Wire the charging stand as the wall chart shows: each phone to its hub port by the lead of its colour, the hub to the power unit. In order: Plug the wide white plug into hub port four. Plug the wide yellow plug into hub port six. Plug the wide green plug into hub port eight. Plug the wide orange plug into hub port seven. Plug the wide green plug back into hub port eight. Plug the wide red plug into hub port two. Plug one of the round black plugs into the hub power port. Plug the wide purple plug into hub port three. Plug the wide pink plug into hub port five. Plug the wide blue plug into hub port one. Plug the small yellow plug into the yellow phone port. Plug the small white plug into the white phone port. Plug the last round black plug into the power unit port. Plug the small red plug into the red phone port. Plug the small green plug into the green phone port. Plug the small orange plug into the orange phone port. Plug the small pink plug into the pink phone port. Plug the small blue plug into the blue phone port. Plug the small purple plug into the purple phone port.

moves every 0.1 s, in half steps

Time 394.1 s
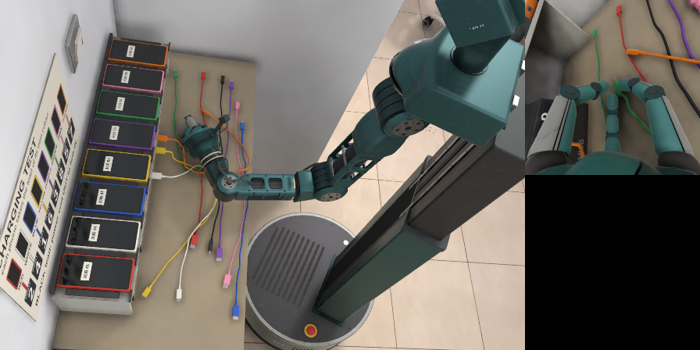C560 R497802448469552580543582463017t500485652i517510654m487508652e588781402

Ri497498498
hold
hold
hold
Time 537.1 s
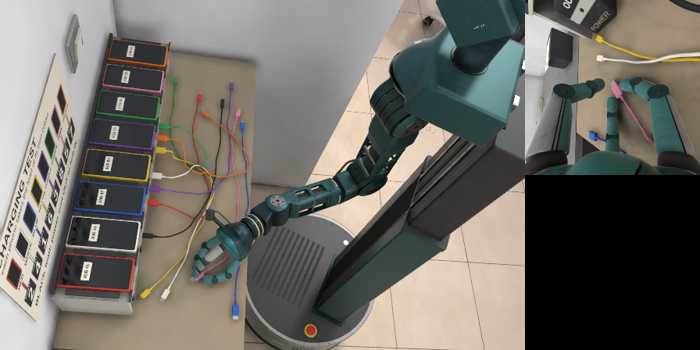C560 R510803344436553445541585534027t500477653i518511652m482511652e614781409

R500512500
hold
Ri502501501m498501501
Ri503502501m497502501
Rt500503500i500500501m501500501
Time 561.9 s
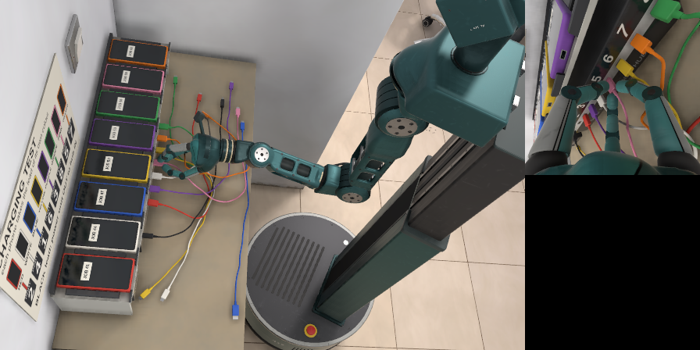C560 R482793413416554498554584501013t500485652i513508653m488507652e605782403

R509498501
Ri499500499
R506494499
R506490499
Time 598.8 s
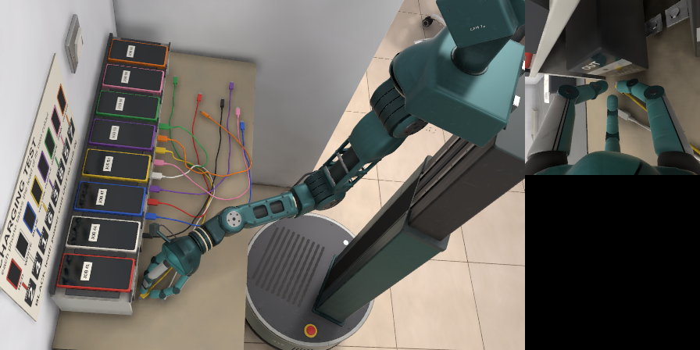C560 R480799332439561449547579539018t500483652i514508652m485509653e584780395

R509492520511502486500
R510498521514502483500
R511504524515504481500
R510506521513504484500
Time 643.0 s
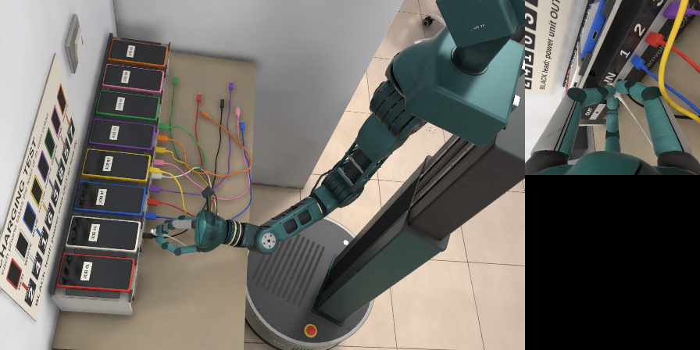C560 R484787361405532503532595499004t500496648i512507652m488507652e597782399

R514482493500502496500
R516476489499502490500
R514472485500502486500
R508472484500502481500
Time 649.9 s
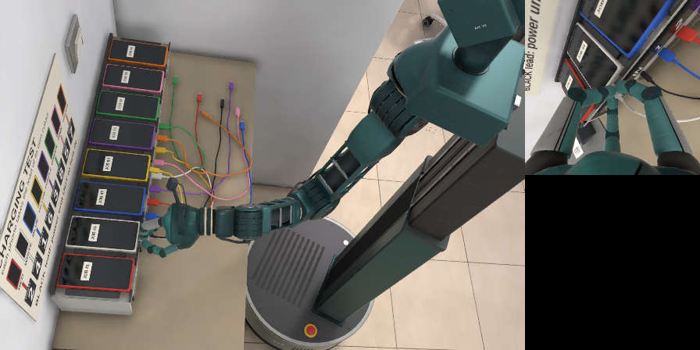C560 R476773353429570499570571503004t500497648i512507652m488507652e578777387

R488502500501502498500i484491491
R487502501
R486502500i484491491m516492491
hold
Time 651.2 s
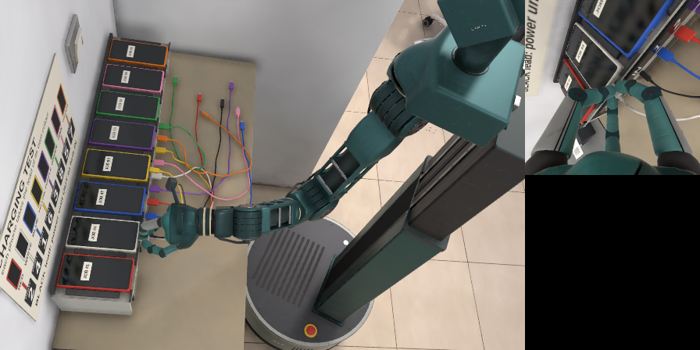C560 R476773353430571500571570503004t500497648i512507652m488507652e577777386

Rt500500499i484492491m516492491
Ri484492491m516493491
R500500500i484492491m516493491
Ri484492491m516493491
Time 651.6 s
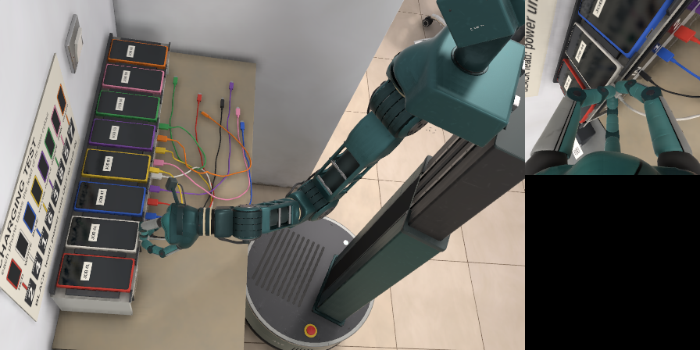C560 R476773353430572500572570503004t500497648i512507652m488507652e577777386

R497500501i484492491m516493491
Ri484492491m516493491
Ri484492491m516493491
Ri491496495m509496495
R496502500i499500500m501500500
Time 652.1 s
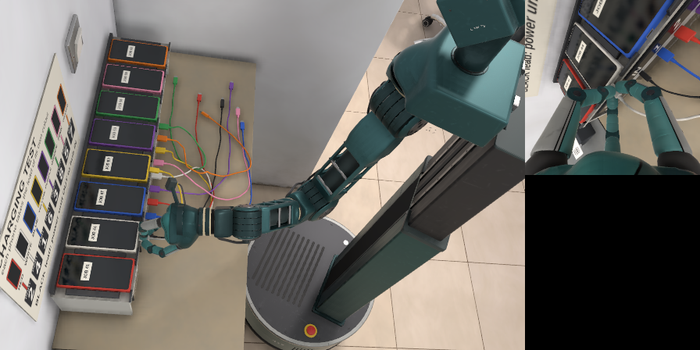C560 R476773353430572500572570503004t500497648i512507652m488507652e577777386

R494502498t500499500i501500500m499500500
Rt500498500i501501500m499501500
Rt500497501i501501500m498501500
Rt500496500i502501499
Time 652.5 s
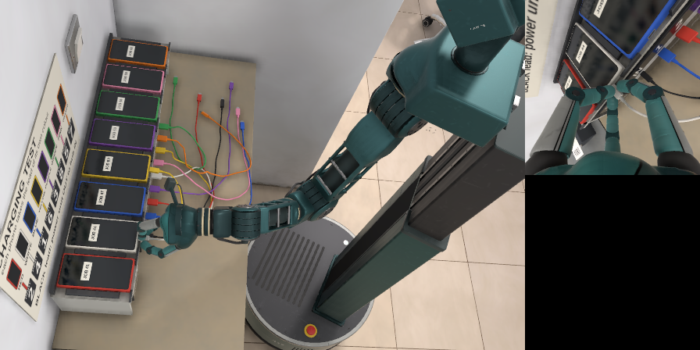C560 R476773353430572500571570503008t500495648i514508653m486508653e577776386

Rt500496500i503502499m497502499
Rm498501500
Ri501501500
hold
Rt500498501i499499500
hold
Rt500498502
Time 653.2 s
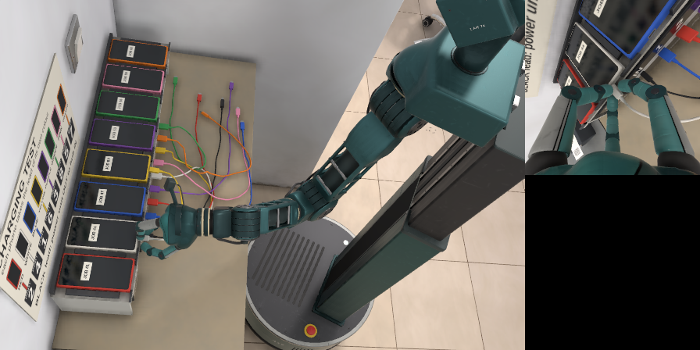C560 R476773353430572500572570503014t500492647i516509652m484509653e577776386

hold
R502498501t500497502
R504496500t500496502
R507492500t500496502
R510486499t500495502
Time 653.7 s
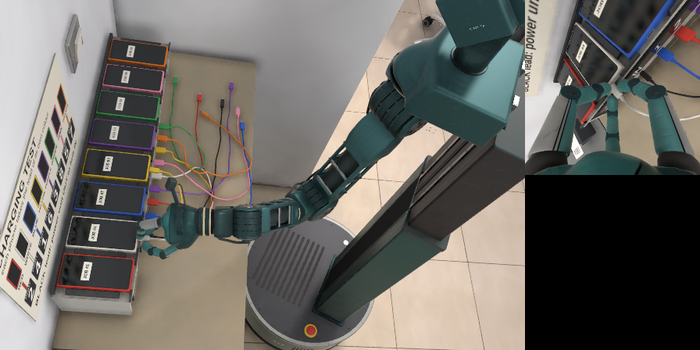C560 R476773353430572500572570503016t500488650i516509652m484509653e577777386

R513484499t500495502
R512486500t500496502
Rt500497502
R502498501t500498501
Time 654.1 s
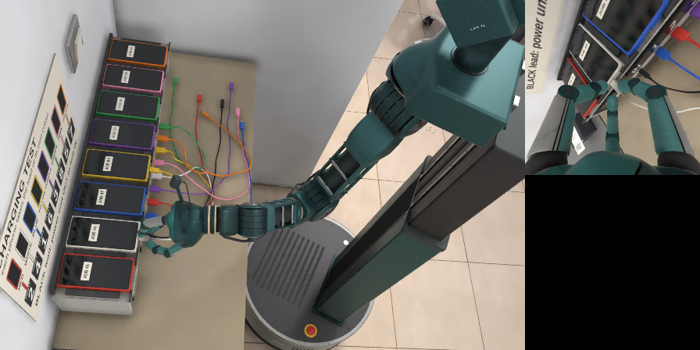C560 R479770353430571499571570503019t500483652i516509652m484509653e577777386

hold
hold
R501496513510498511500t500501499m501499499
R502492527520498520500t500505498i496498498m506497497
R505486537529498528500t500501500i499499501m502499500
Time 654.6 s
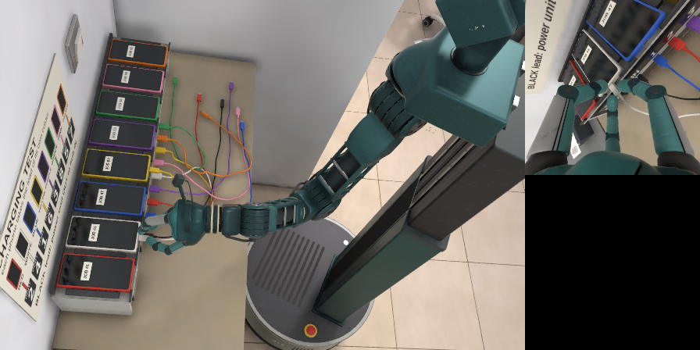C560 R479769356425566504566574509018t500483652i515509652m485509652e580778388

R509480541537496535500t500502500i497498499m503498499
R513478542543494537500t500506497i492495496m508495496
R515478543547494535500t500499501i500500501m499501501
R515478543549494531500i502501502
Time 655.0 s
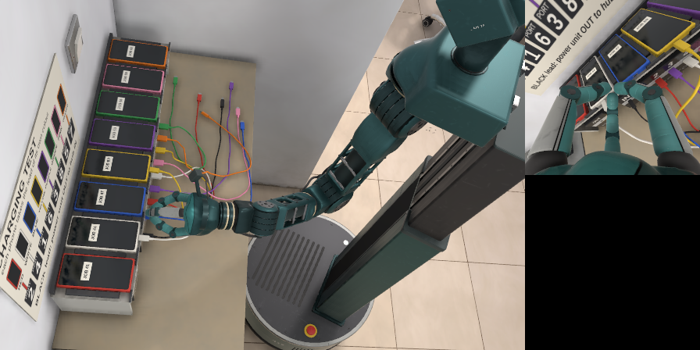C560 R481764365411542517545582535006t500488650i510506650m491505650e590781395

R512482544552496531500
R512484541554496527500
R515488536553496525500
R514486538552498522500
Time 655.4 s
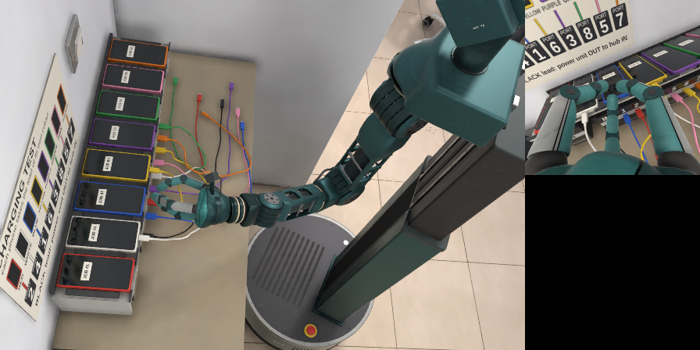C560 R483759374404514525528570566016t500484653i514508653m486508653e599782402

R512486541555500519500
R512488541557502518500
R512496536560502515500
R512496536561502513500
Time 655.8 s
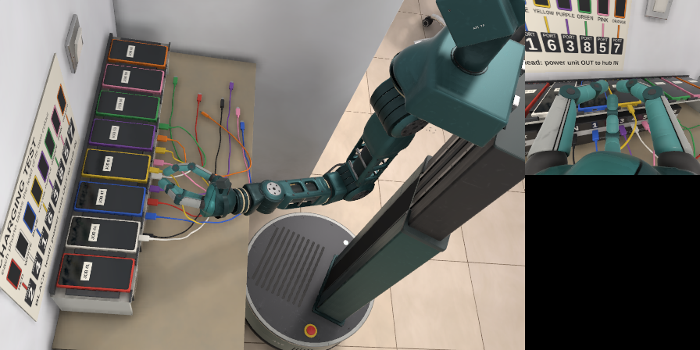C560 R486757382404490526521539590016t500484653i514508653m486508653e606782405

R510492540560504510500
R510498540561506506500
R511504538562508504500
R509504537562508504500
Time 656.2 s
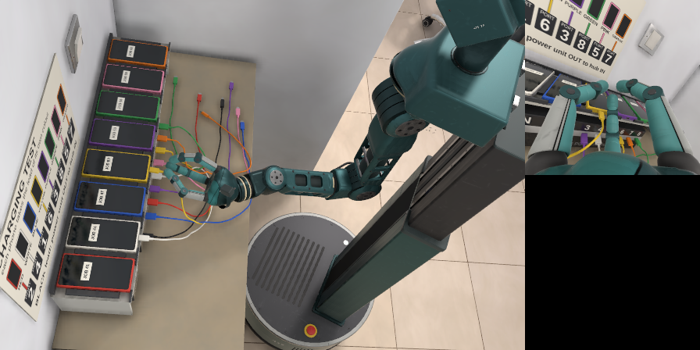C560 R489756390406474521523497597016t500484653i514508653m486508653e611782405

R508498539562508504500
R507502540562510500500
R508508539562510497500
R508510539561510494500
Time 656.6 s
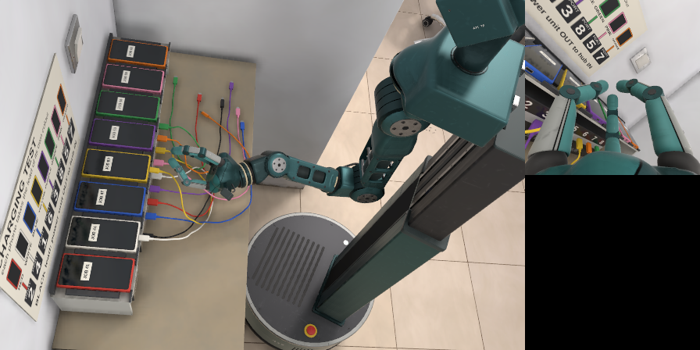C560 R490756398407465512529454584016t500484653i514508653m486508653e614782403

R507508538561510494500
R508510539560510491500
R507512540561510490500
R507516540560510489500
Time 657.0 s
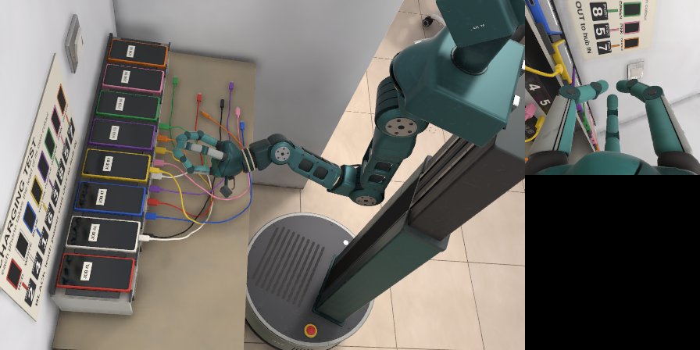C560 R492759406406467503530420552016t500484653i514508653m486508653e614781401

R507516540559510486500
R507518540560508484500
R507520540560508484500
R508522543560508481500
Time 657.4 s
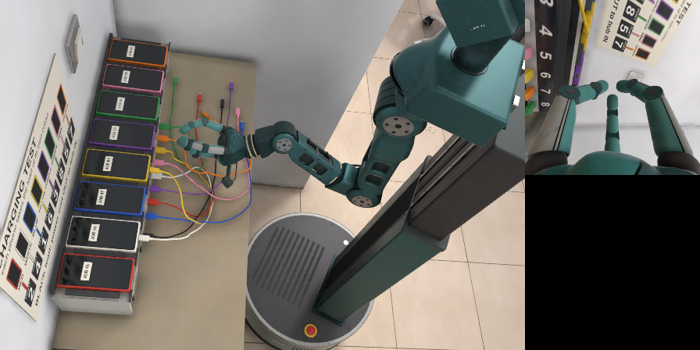C560 R494763414403477495522403510016t500484653i514508653m486508653e613782400

R511524545557506477500
R512524544556504476500
R509524541557504475500
R510524544558504473500
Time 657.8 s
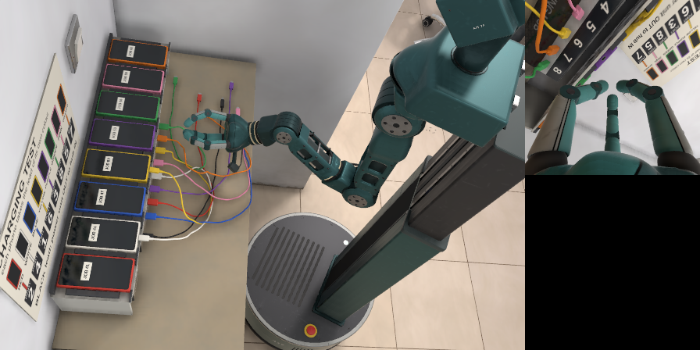C560 R496769424400497492505406468016t500484653i514508653m486508653e610782400

R513524546554504471500
R514528545553500470500
R512528544554498468500
R514526545552498464500
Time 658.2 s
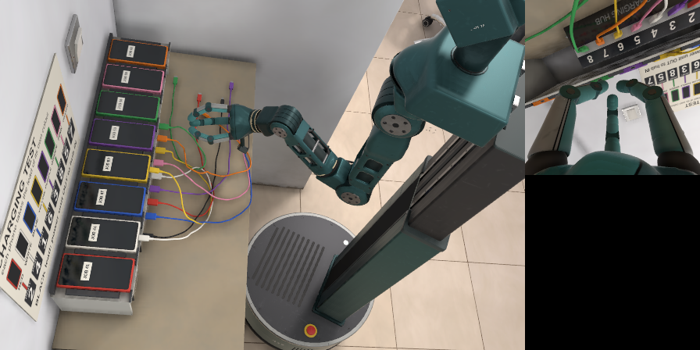C560 R499775434402522496487427433016t500484653i514508653m486508653e606782402

R516524546550500463500
R515526547549498460500
R514530545548496459500
R515526543544496457500
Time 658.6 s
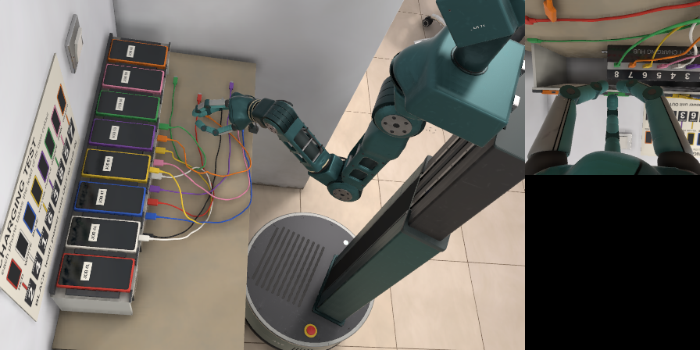C560 R502782444413548507473462411016t500484653i514508653m486508653e600782404

R517524544544498454500
R518524545542496453500
R518526542539496451500
R519524541537496450500
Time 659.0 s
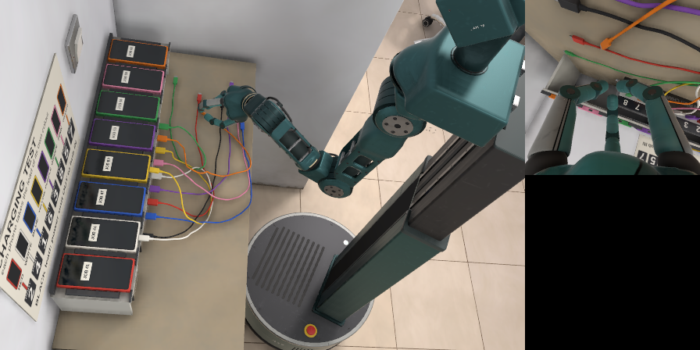C560 R507788454433571523470502405016t500484653i514508653m486508653e594782406

R518520538534496451500
R511510524522498469500
hold
R502500501
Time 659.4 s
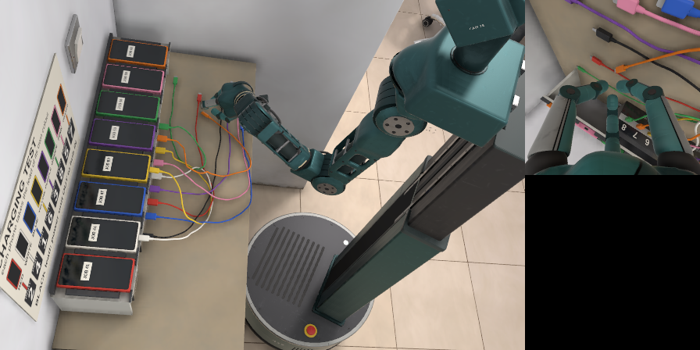C560 R510791460450580534474524406016t500484653i514508653m486508653e589781407

hold
hold
hold
hold
R498502499
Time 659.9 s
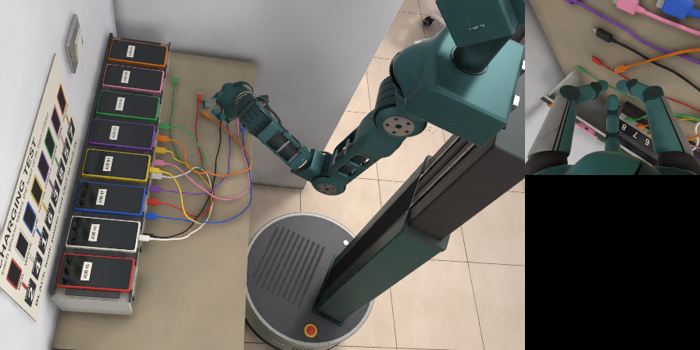C560 R510791460450580534474524406016t500484653i514508653m486508653e590781407

hold
R500500500
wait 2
R509508515511498476500
R518518531523496453500
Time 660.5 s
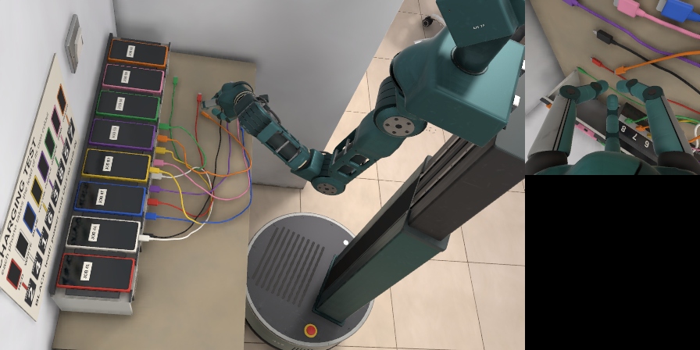C560 R511792461455582536476528407016t500484653i514508653m486508653e588781407

R521520535529496445500
R520516532527496444500
R519508529524496449500
R518506524519498455500
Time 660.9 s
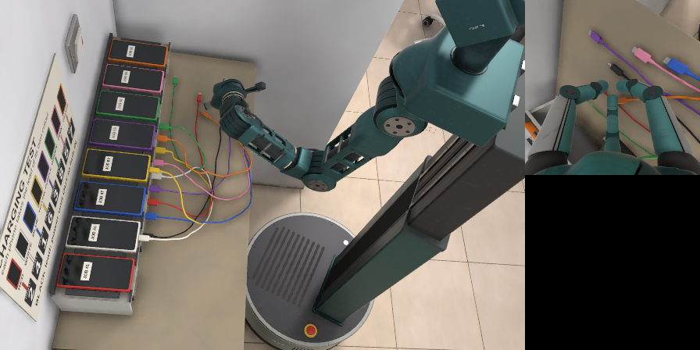C560 R516795468488585552496552414016t500484653i514508653m486508653e582780408

R511520512513498473500
R504534505
R502528501501500498500
hold
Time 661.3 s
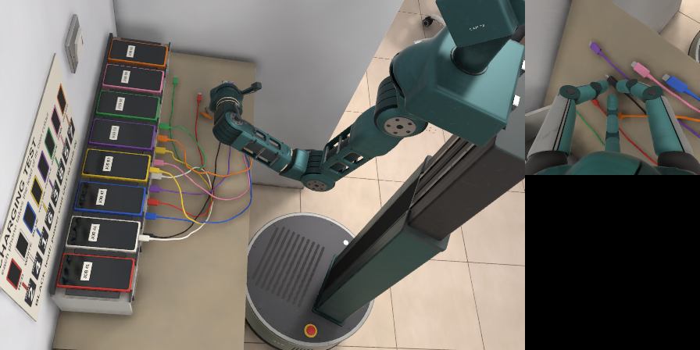C560 R518800470498582557503557418016t500484653i514508653m486508653e582780408

hold
hold
R500508496497502501500t500495500i505503500m496502500
R502514494497504501500t500490500i510506500m491505500
R498514496t500489500i510506500m490506500
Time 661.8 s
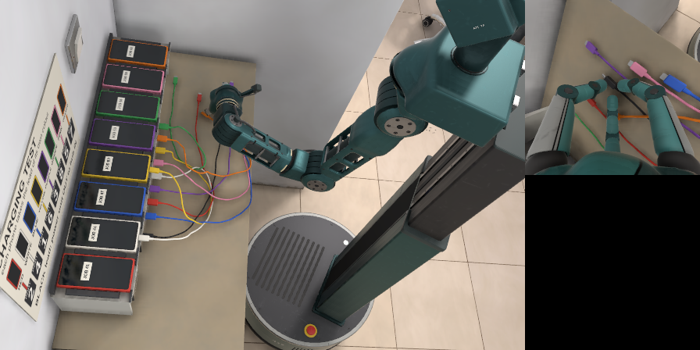C560 R518802469499583556502556417024t500479653i517510653m483510653e582780408

R496512500
R499506502
R505504503
R509504504i503502501
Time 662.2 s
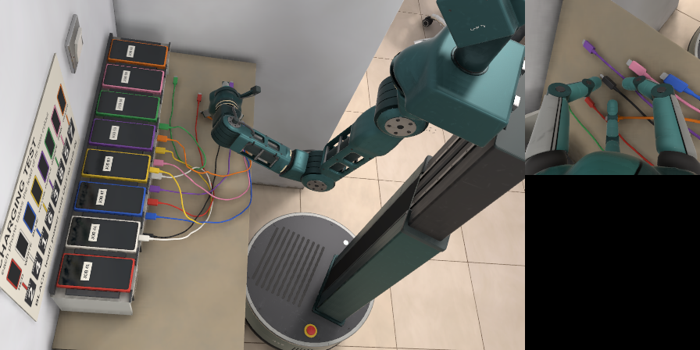C560 R518803470499583556501556417038t500472653i522513652m476514653e582780408

R512502503
R512502503
R511500502i505503501
R511502502
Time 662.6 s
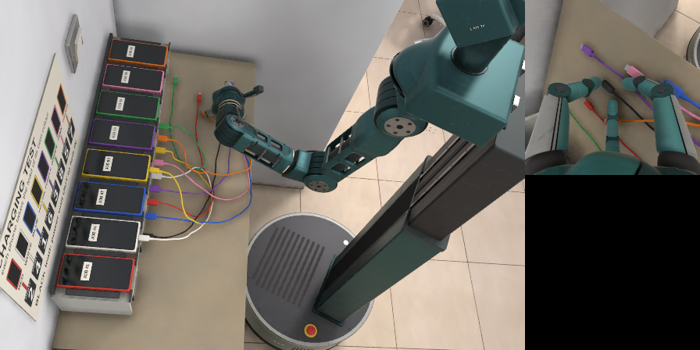C560 R520803470499583556501556417039t500472653i523513652m475514653e584780408

Ri505503502
R504502500i505503502
hold
Ri506503502
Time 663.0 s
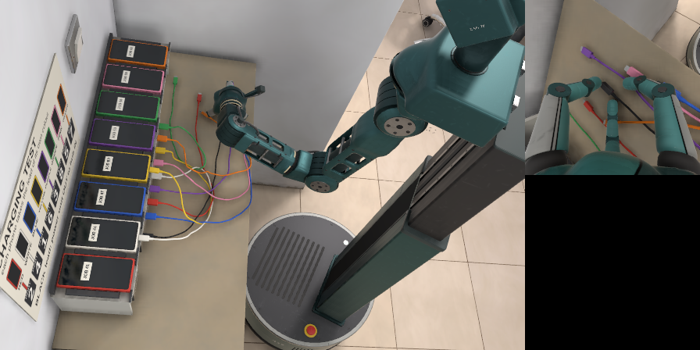C560 R521803470499583556501556417039t500472653i523513652m475514653e584780408

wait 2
Ri506504502
Rt500503500i502501502m502499500
R496500500503502499500t500506500i498499501m504497500
R491496499507504500500i497498501
R487498499516502501500t500506500i495497500m505497500
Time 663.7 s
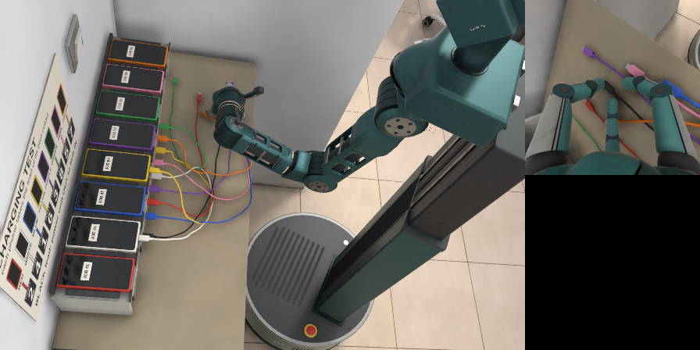C560 R520802470500581559500559419032t500477653i522512653m479512653e583780408

R487500499526502500500t500505500i495497500m505497500
R488504500531500501500t500502499i498499499m501499499
R493504503532500499500t500506498i493496497m507496497
R497506508531500501500t500501500i498499500m502499500
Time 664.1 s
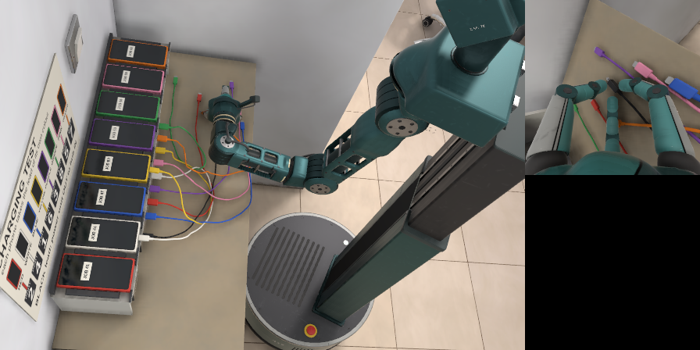C560 R518802471500566575500575434020t500483652i516509651m484509651e583780406

R499506509528500501500
R500506507522500500500t500498501
R501506506514500500500
R501506503507500500500
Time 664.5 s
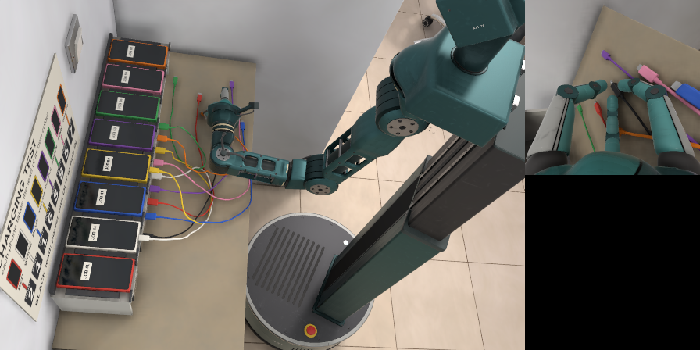C560 R518803473500555584500584445021t500482653i516509653m484509652e583780406

R502508501503500499500
R499510502
R499514502
hold
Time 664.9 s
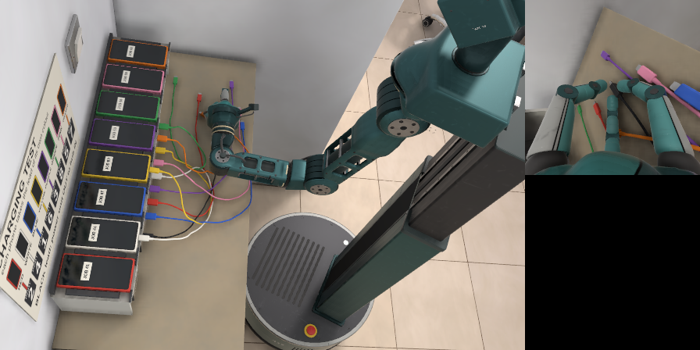C560 R518804472500553585500585447019t500481653i515509652m485509652e583780406

hold
hold
R499514502t500505500i497498501m503498501
hold
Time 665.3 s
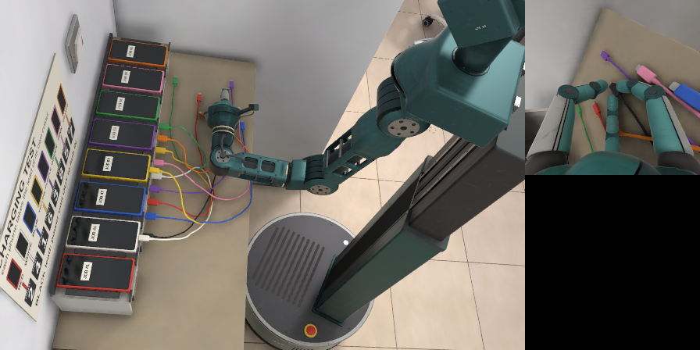C560 R518804472500554584500584446015t500484653i513508652m487508652e583780406

R498516503t500505500i497498501m503498501
R498516503t500503499i497498499m503498499
Rt500507497i491495496m508495496
R498518503t500510495i486492492m514492492
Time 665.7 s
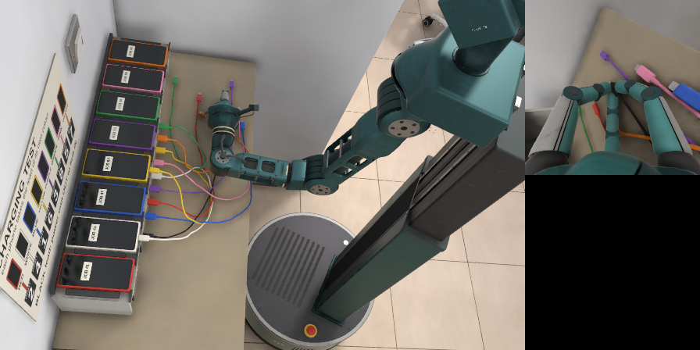C560 R518804472500553585500585447008t500490651i511506652m488507652e583780406

Rt500509496i486492492m514492492
hold
Rt500501499i488493493m512493493
Rt500492504i499500500m501499500
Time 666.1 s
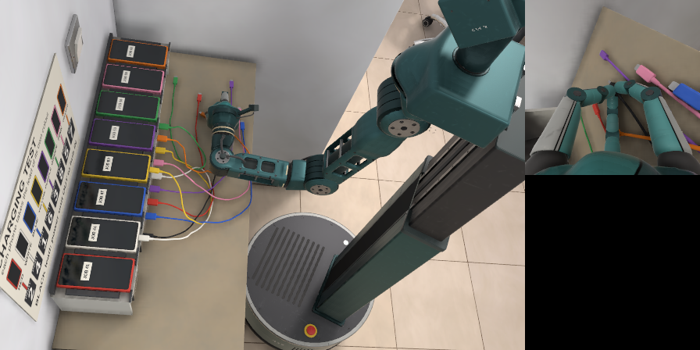C560 R518804472500553585500585447003t500496648i511506652m489506652e583780406

R498512503
R498506503m501499501
R500502504
R500498504i498499500m502499500
